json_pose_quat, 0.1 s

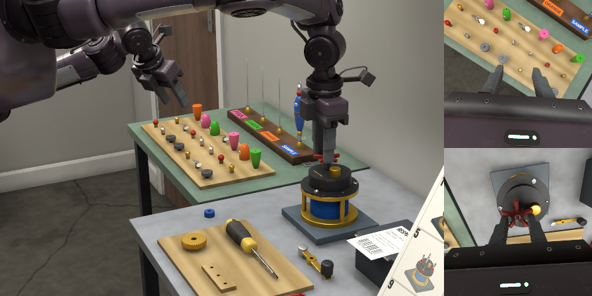R 495 -445 151, 0 0 -100, -49 -87 0, 33. L 539 13 164, 52 0 -85, 4 -100 3, 49. Base. Camera -629 -1207 693, 69 63 -36, 67 -75 -4
{"right": {"position": [0.495, -0.445, 0.151], "rotation": [0.001, -0.968, 0.251, 0.001], "gripper": 0.033}, "left": {"position": [0.539, 0.013, 0.164], "rotation": [0.007, 0.962, 0.025, 0.273], "gripper": 0.049}, "base": [0.000, 0.000, 0.000]}

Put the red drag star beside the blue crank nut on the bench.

{"right": {"position": [0.495, -0.447, 0.150], "rotation": [0.001, -1.000, 0.009, 0.002], "gripper": 0.000}, "left": {"position": [0.540, 0.013, 0.164]}}
